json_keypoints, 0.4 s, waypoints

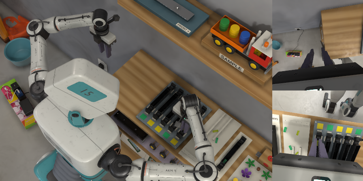R 427 -248 51, 0 1 -100, -3 100 1, 8. L 438 281 132, 0 0 -100, 3 -100 0, 35. Base. Camera -254 -656 1734, 35 37 -86, 70 -71 -2
{"right": {"points": [427.1, -248.6, 170.8, 427.2, -262.0, 50.7, 426.4, -234.0, 50.8]}, "left": {"points": [438.1, 281.9, 252.1, 439.1, 254.1, 132.2, 437.3, 308.6, 132.0]}, "base": [0.0, 0.0, 0.000]}

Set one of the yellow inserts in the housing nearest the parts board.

{"right": {"points": [427.1, -247.0, 170.8, 427.3, -259.0, 50.7, 426.5, -233.1, 50.9]}, "left": {"points": [438.1, 281.8, 252.1, 439.1, 254.0, 132.3, 437.3, 308.5, 132.0]}}
